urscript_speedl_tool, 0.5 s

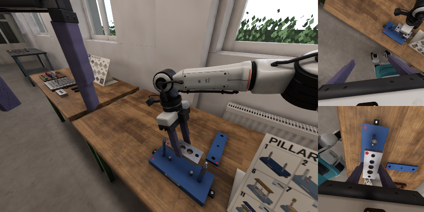R 91 369 276, 27 94 -21, 62 0 79, 56. L -183 99 165, 0 100 0, 100 0 2, 128. Base. Camera 528, 0 55 84, 100 0 0

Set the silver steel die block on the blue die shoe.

speedl(in_tool([0.050, -0.003, 0.130, 0.00, 0.00, 0.01]), a=5) # right
rq_move(164) # right
speedl(in_tool([0.000, 0.000, 0.000, 0.00, 0.00, 0.00]), a=5) # left
rq_move(0) # left
set_base([0.000, 0.000, 0.000])
